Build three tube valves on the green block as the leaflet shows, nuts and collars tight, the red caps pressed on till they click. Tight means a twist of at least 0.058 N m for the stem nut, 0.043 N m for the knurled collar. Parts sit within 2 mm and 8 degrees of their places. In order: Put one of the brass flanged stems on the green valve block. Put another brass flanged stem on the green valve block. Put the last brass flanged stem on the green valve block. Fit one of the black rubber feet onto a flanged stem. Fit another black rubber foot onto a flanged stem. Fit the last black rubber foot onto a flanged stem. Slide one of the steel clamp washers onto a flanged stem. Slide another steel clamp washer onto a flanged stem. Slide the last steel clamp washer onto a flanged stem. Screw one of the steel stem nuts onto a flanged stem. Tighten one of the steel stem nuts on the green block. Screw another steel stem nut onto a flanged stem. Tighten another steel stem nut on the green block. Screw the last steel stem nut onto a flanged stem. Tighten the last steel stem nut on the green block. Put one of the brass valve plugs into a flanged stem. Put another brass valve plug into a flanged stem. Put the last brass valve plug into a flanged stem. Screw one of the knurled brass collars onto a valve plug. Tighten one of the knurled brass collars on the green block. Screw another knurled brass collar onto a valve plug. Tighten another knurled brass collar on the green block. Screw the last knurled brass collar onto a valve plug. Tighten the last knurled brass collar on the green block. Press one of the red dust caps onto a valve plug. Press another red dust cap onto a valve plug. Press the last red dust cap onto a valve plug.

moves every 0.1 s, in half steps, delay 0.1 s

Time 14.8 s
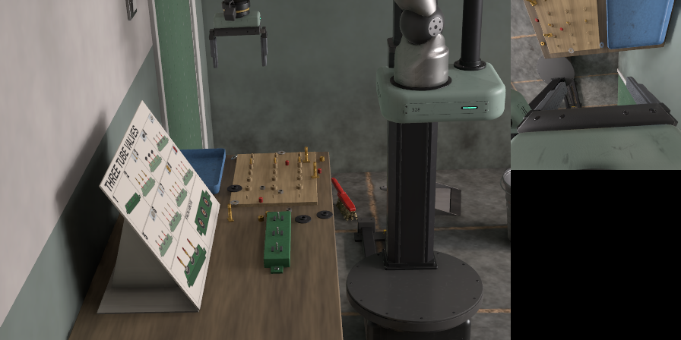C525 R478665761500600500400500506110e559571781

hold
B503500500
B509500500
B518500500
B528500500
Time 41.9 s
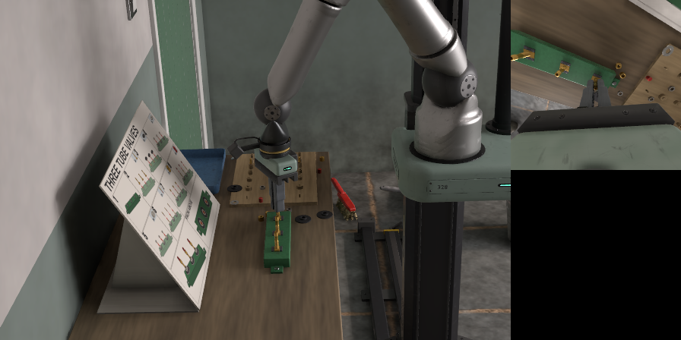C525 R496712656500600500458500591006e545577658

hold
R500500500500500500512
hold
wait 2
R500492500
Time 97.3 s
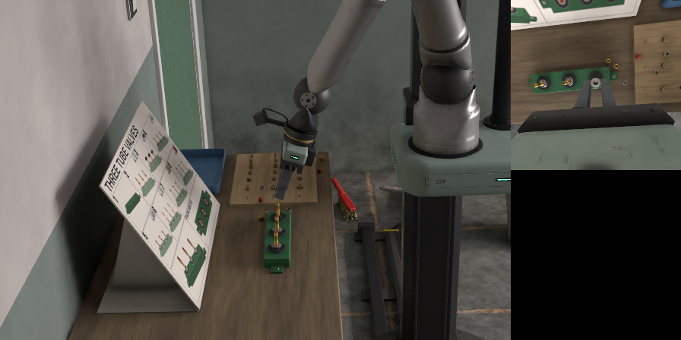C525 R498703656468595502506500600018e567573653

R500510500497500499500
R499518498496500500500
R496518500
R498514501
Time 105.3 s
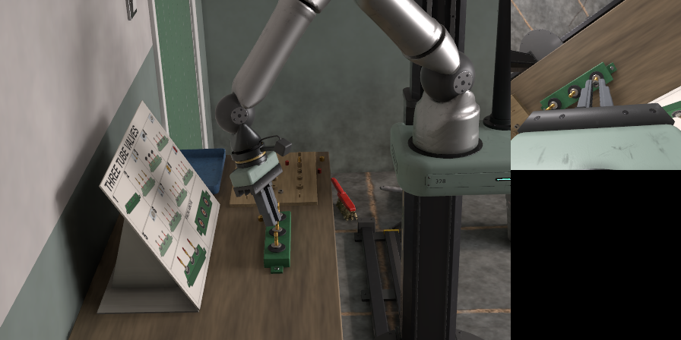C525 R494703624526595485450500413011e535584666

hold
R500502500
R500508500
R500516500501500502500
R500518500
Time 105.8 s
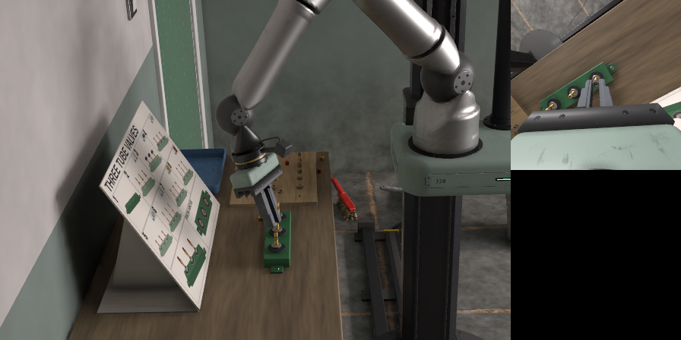C525 R494704624526595485450500413011e534585666

R500516500
R500510500
R502506499
R503504498
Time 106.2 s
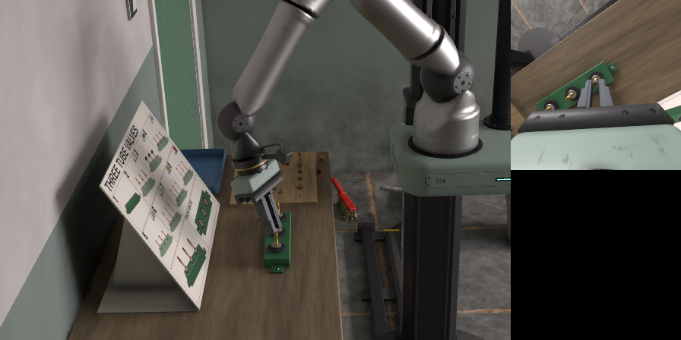C525 R494707624526595485450500413011e533586665

R507502496501500502500
R505500497506500510500
R502500499512500519500
R502500499514500522500
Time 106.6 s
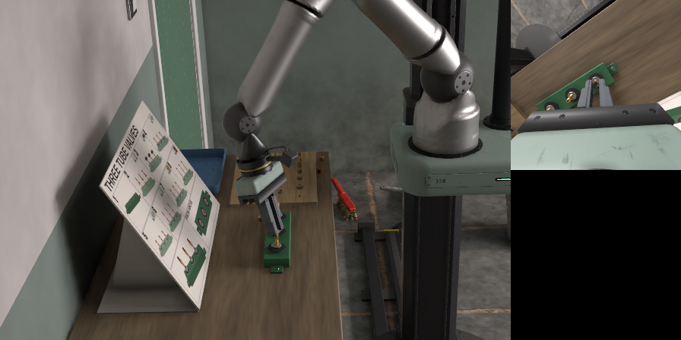C525 R495707623521597488450500413011e535585664

R500500500515500524500
R501502502515500524500
R501502502514500522500
R498502501508500514500
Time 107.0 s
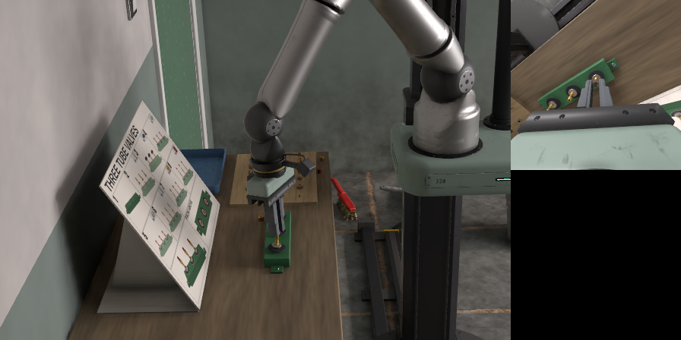C525 R495708623503600499450500413011e543582658

R496504500
hold
hold
R500500500
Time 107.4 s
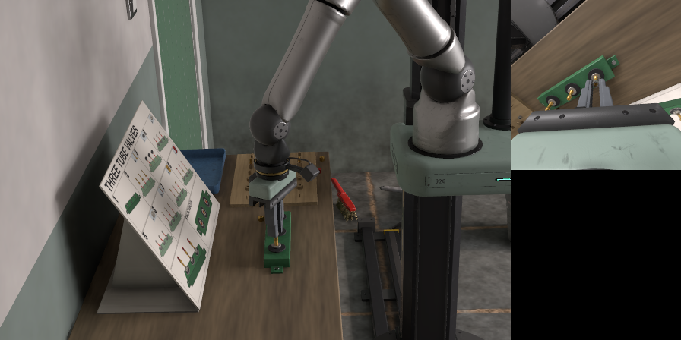C525 R495708624499600501450501413011e546582655

hold
R500502500
R500516500
R500530500
R500528500
R501516502
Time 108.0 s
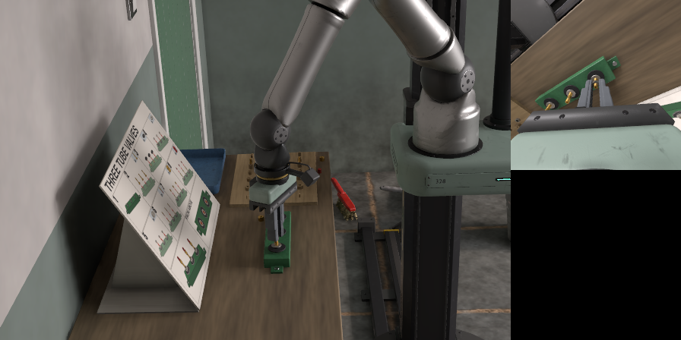C525 R494712624500600501450501413011e544584654

R500506500
R500502500
hold
hold
R500502500500548500500
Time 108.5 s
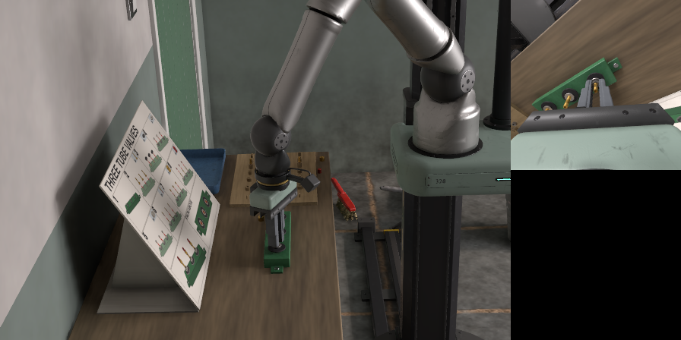C525 R495714624500600501450500413011e543585653

R501502502500596500500e523504465
R501502502501612502500
R501502502501612502500
R500502500500612500500
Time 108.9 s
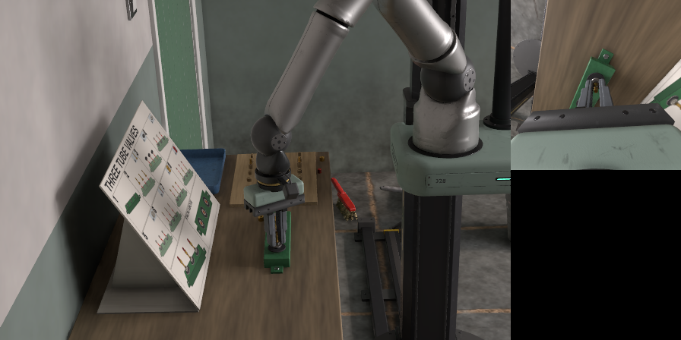C525 R495714624499600501406500465011e547585648

R500502500501614497500
R500502500502614499500
R500502500501612502500
R500502500500612500500e528516461
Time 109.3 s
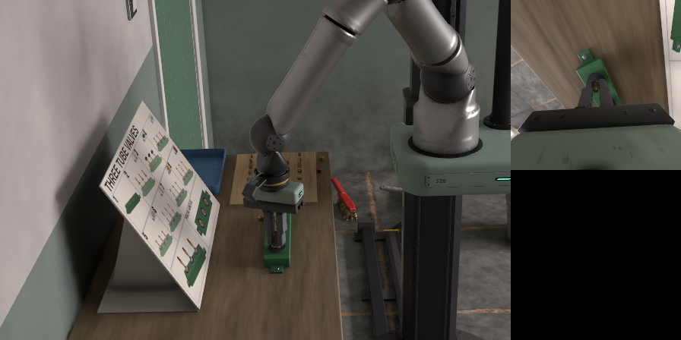C525 R495714624501600501413500549011e551587640

R500502500500614500500
R500502500500614500500
R500502500500612500500
R500502500500612500500
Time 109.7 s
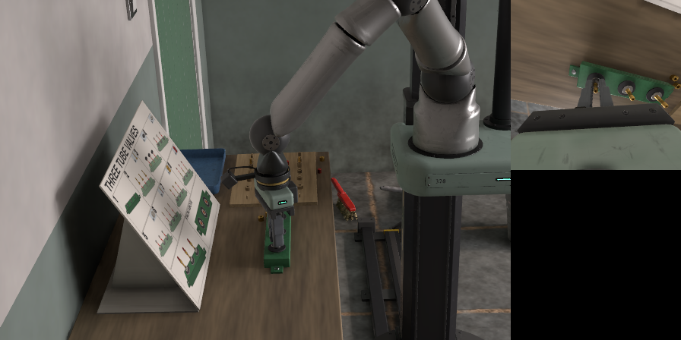C525 R495714624501600500482501598011e557591632

R500502500500612500500
R500502500500612500500e526528462
R500502500502612499500
R500502500502614499500
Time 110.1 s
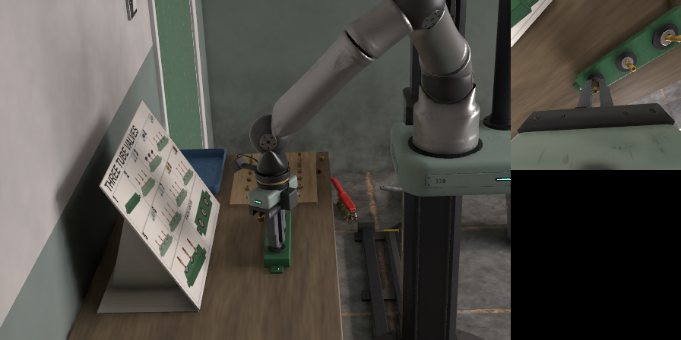C525 R495714623501600499564500577011e563596625

R500502500500612500500
R500502500501612502500
R500502500501612502500e524536466
R498502501500612500500
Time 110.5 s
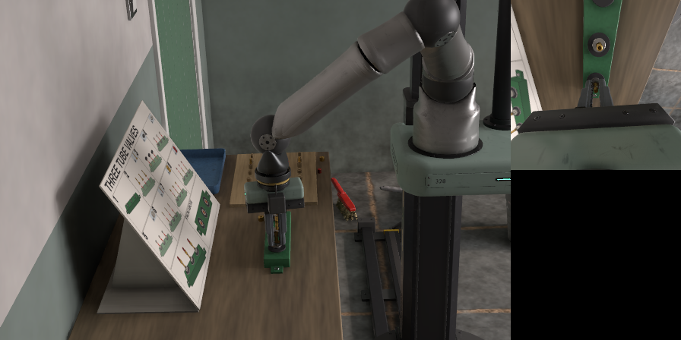C525 R495714623500600499600500501011e568602618

R498502501500614500500
R498502501500614500500e519538474
R498502501501604502500
R500502500501564502500
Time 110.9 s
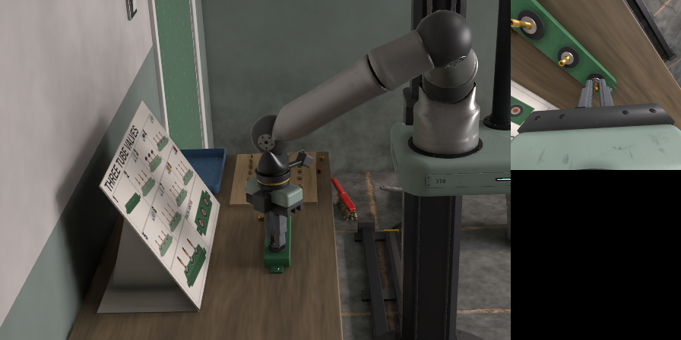C525 R495714623499600499565500424011e572610612

R500502500500522500500
hold
hold
R500502500500500500510
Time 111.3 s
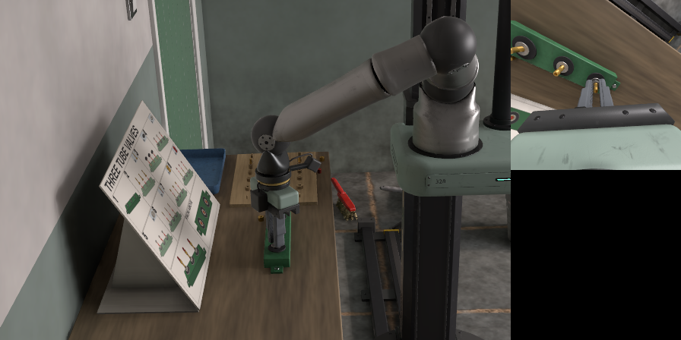C525 R495714623499600500550500413011e574612610

R500502500500500500508
hold
hold
R500500500500490500500
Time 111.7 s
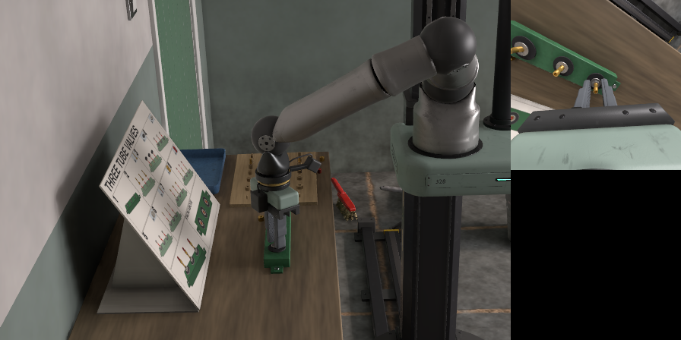C525 R495714623499600500550500413019e573612610

R500500500500450500500
R500498500500410500500
R500498500500392500500e485470521
R500498500500386500500
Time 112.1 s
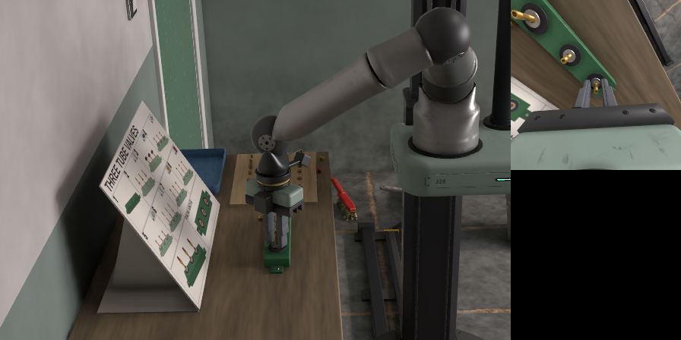C525 R495714623499600499584500446019e572609613

R500500500500386500500
R500500500500388500500
R500500500500388500500e481474526
R500498500500388500500
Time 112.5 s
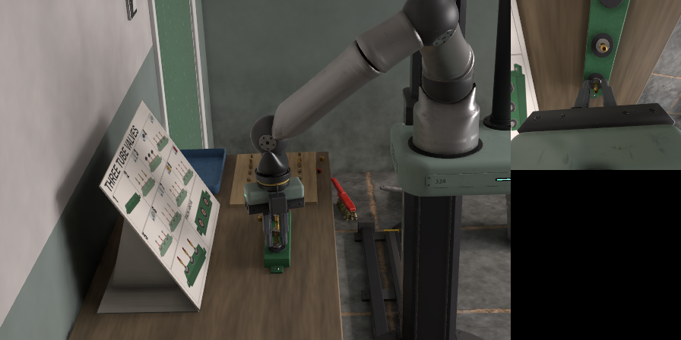C525 R495714623500600499595500530019e567602619

R501500502500388500500
R501500502500386500500
R500500500500388500500
R500498500500388500500
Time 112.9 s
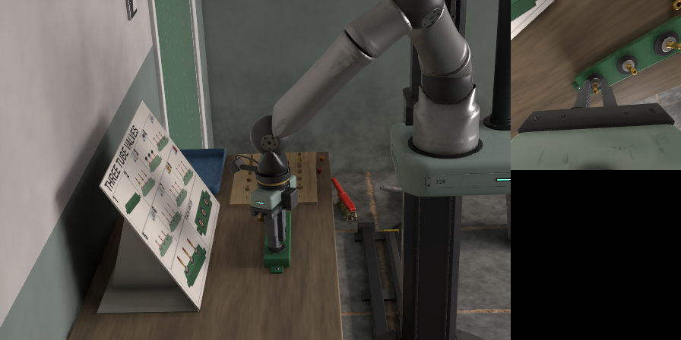C525 R495714624500600499538500592019e562595626

R500500500500388500500e479482527
R500500500500388500500
R500500500500388500500
R498498501500388500500
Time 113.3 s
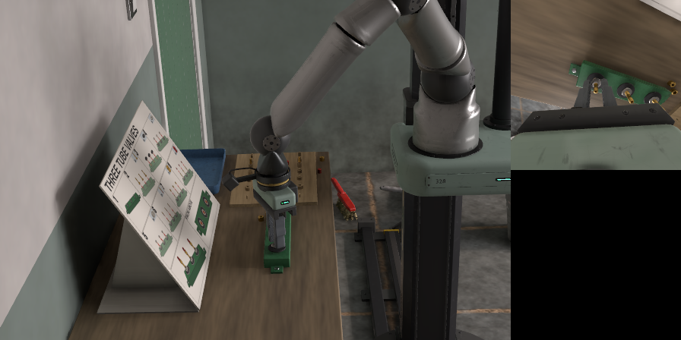C525 R495714624501600500454500589019e557591633

R500500500501388502500
R500500500500388500500
R500500500500388500500
R500500500500388500500
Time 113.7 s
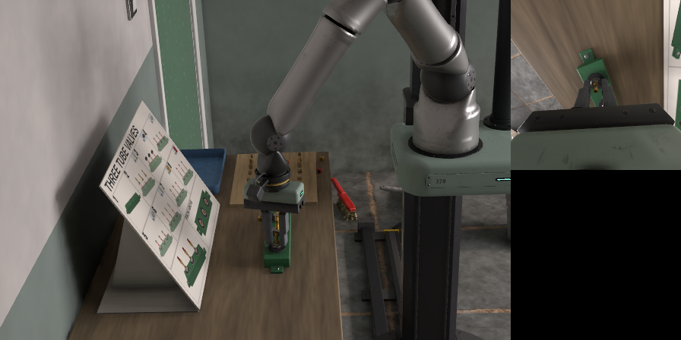C525 R495714624500600500402500522019e551587641

R500500500500388500500
R500500500500388500500e479494530
R500500500500388500500
R500500500500396500481
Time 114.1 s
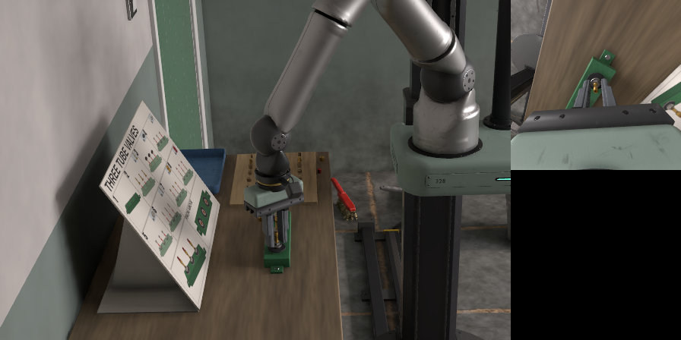C525 R495714624500600500421500439019e546585648

R498500501499436498500
hold
R500500500500498500500
hold
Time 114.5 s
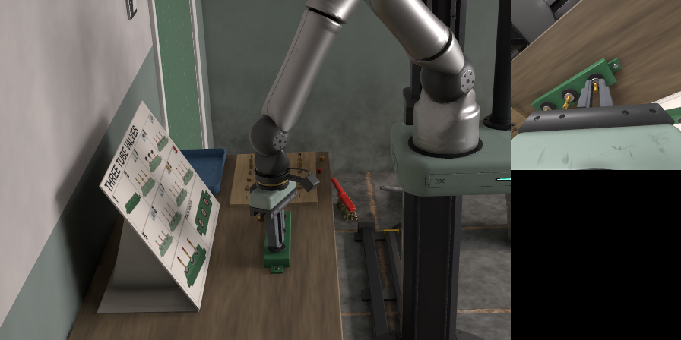C525 R495714624500600500450500413011e542585653

hold
R500500500500548500500
R500500500500598500500
R500500500500612500500e529506460
R500502500500612500500
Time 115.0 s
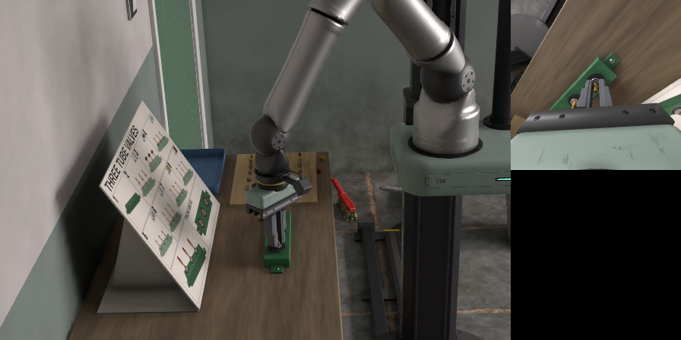C525 R495714624500600500422500437011e545585650

R500500500501612502500
R500500500502612499500
R500502500500612500500
R500502500500612500500
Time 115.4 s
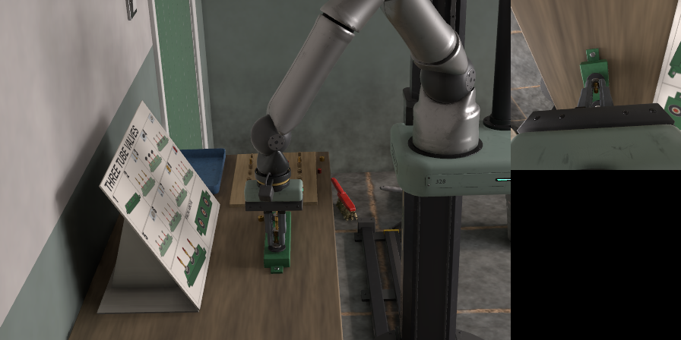C525 R495714624500600500402500519011e551587642

R500500500500612500500
R500502500500612500500
R500502500500612500500e528522459
R500500500500612500500
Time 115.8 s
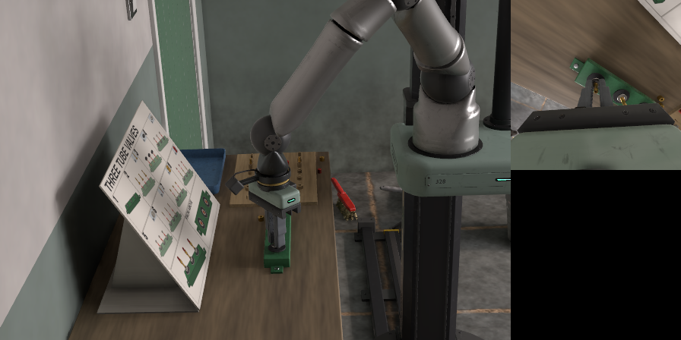C525 R495714624500600500452500587011e556590635

R500502500500612500500
R498502501500612500500
R498500501500612500500
R500502500501614502500
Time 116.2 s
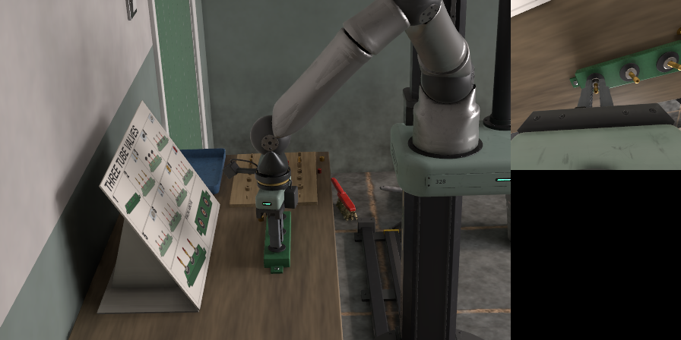C525 R495714624500600500535500594011e562595626

R500502500501612502500e526534462
R500502500500612500500
R498502501500614500500
R498502501500614500500
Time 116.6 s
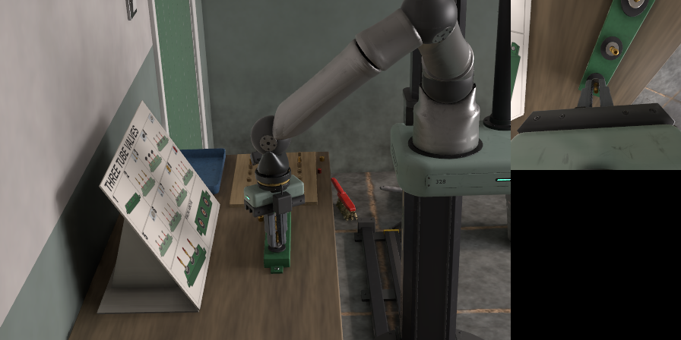C525 R495714623500600500594500533011e567601619

R498502501500612500500e520536468
R498502501500612500500
R501502502503612501500
R501502502503604501500
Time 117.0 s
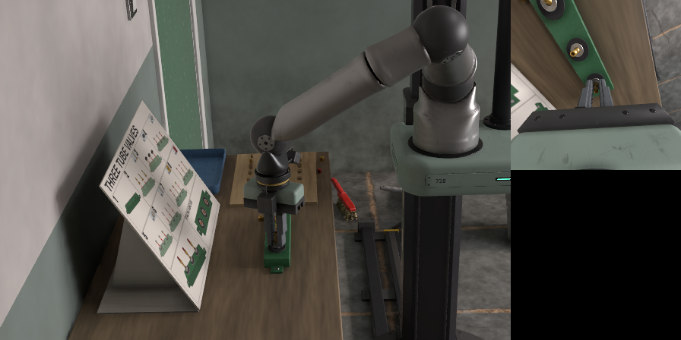C525 R495714623500600499586499449011e571609613

R500502500500564500500
R500502500500522500500
hold
hold
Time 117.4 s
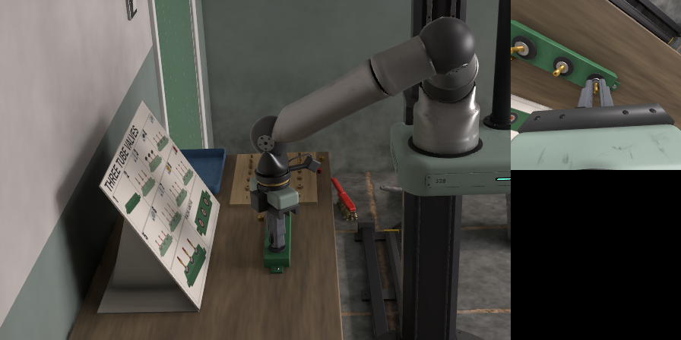C525 R495714623500600500550500413011e573612610

R500502500500498500510
R500502500500498500508
hold
hold
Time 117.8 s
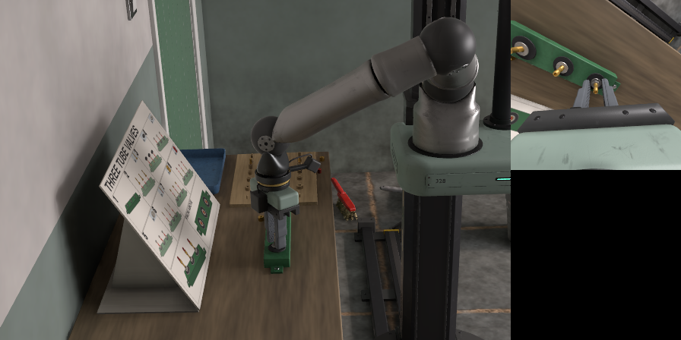C525 R495715623500600500550500413021e573613610

R500498500500492500500
R500498500500452500500e497492507
R501498502500408500500
R501500502500390500500
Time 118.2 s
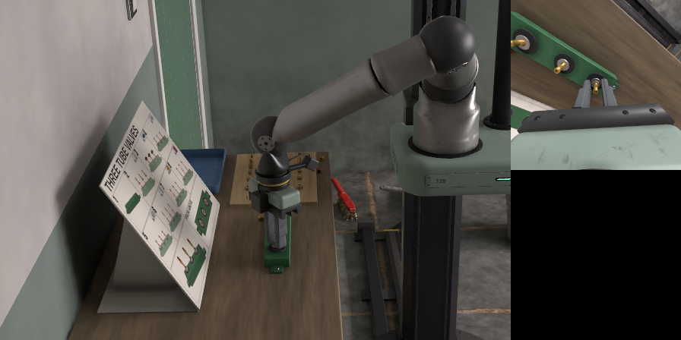C525 R495714623500600500564500423019e573612611

R500500500500388500500
R500500500500388500500e483472522
R500498500500388500500
R500500500502386499500
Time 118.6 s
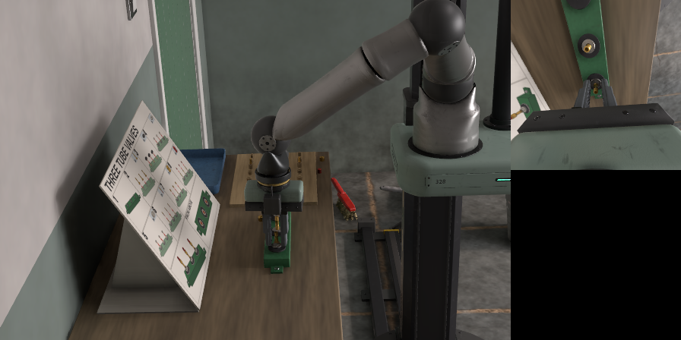C525 R495714624500600500600500497019e569604616

R500500500502388499500
R499500498500388500500
R500500500500388500500e477472531
R500500500499388498500
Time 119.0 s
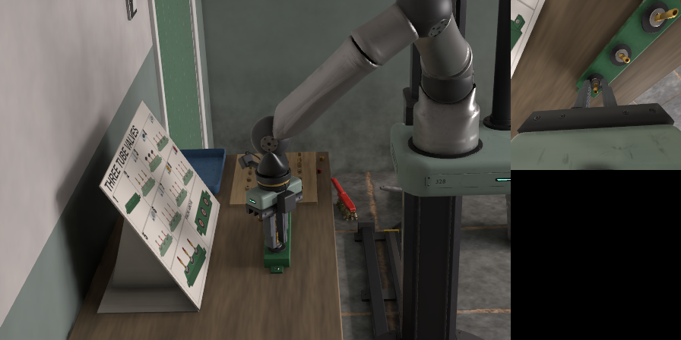C525 R495714624500600500566500575019e564597623

R502500499499386498500
R500498500500386500500
R500500500500388500500e481482531
R500500500500388500500
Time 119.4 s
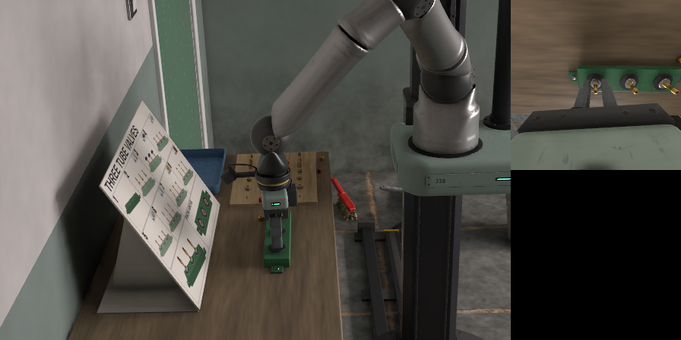C525 R495714624500600500484500599019e558592631

R500500500500388500500
R500500500500388500500
R500500500500388500500
R500500500500388500500
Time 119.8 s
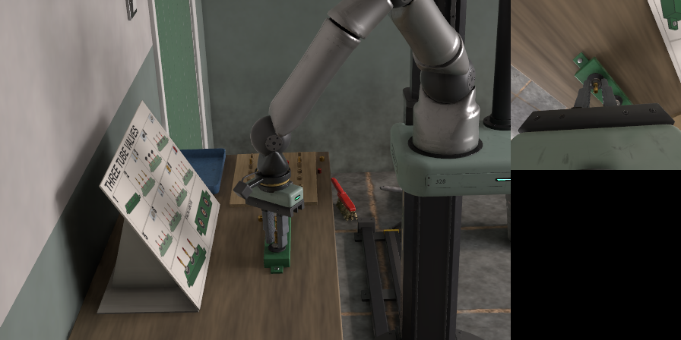C525 R495714624500600500414500552019e553588639

R500498500500388500500
R500500500500388500500e479492530
R500500500500388500500
R500500500500388500500
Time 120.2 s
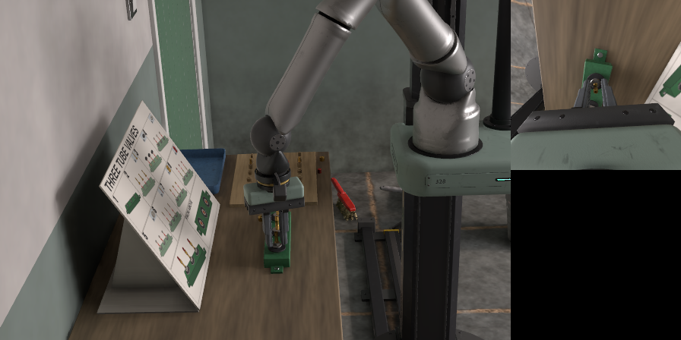C525 R495714624500600500405500468019e548586646

R498500501500396500481
R500500500500436500500
hold
R500500500500498500500
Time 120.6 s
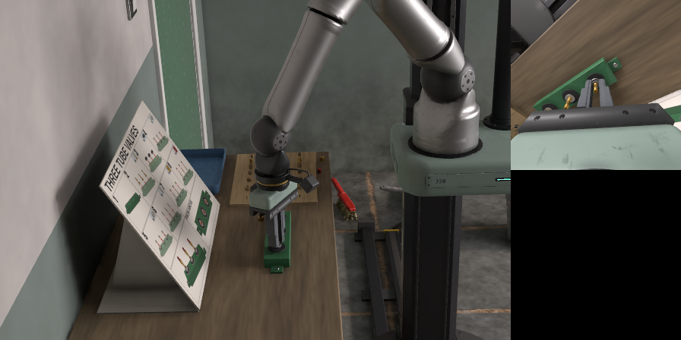C525 R495714624500600500449500414011e543585653

hold
hold
R501500502500550500500
R501502502500598500500
R500502500500612500500e527506460
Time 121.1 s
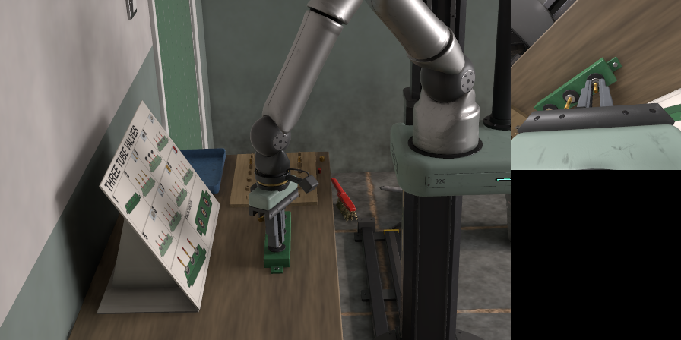C525 R495714624500600500437500422011e544585652

R500500500500612500500
R500502500500612500500
R500502500500612500500
R500502500502612499500
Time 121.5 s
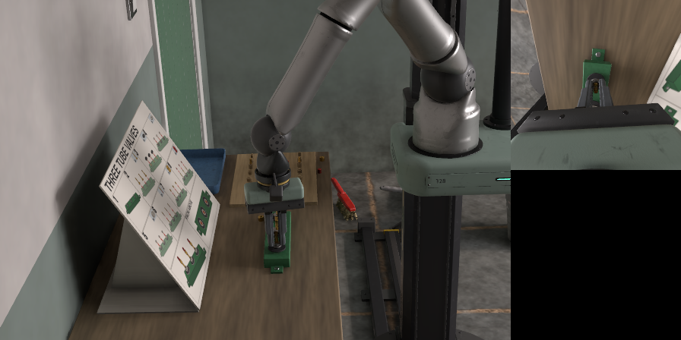C525 R495714624500600500400500498011e549586644

R500502500500612500500
R500502500500612500500
R500502500500612500500e528520459
R500502500500612500500
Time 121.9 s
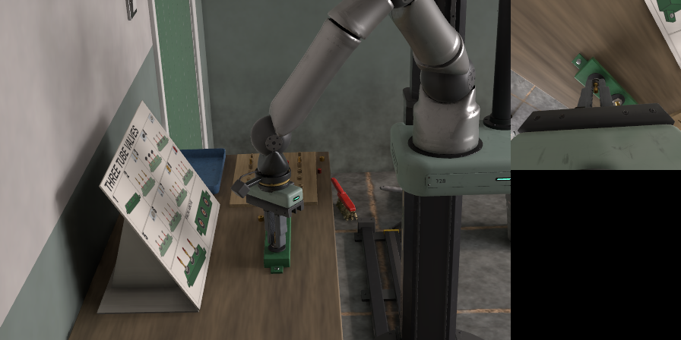C525 R495714624500600500434500575011e555589636

R500502500500612500500
R500502500500612500500
R500502500502612499500
R498502501502612499500e526530462
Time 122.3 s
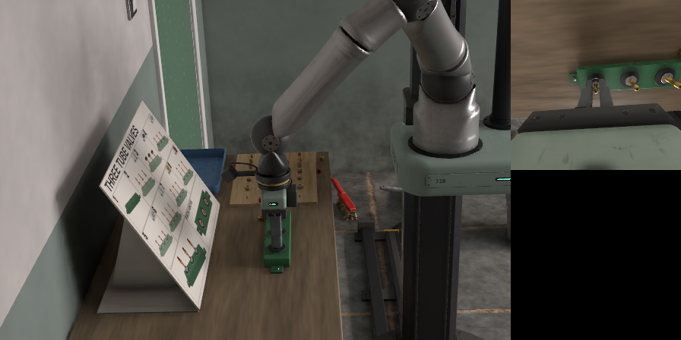C525 R495714624500600500515500599011e561594628

R498502501500614500500
R500502500501612502500
R500502500501612502500
R500502500500614500500e524536466
